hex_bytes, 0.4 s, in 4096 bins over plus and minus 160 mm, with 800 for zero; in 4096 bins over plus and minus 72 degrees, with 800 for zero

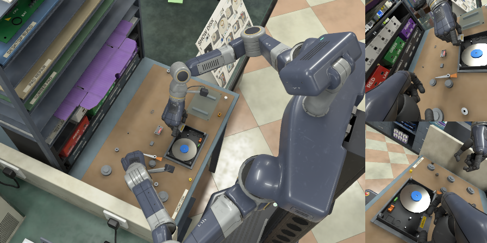R 31 1430 759, 20 98 -2, -41 6 -91, 21, tips 17 21 107, 17 70 107, 6 45 65, -10 42 58, -22 41 52. L -113 1375 557, 0 100 0, 25 0 -97, 21, tips 17 -21 107, 17 -72 108, 6 -44 74, -10 -41 66, -22 -39 59. Base. Camera 2359, 2 88 48, 100 -3 0

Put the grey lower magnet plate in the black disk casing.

5C377C8AB800800800EF58008008008008008008008008008008008008008008007FC7FE802800800800C72800800800800800800800800800800800800800800800800800800
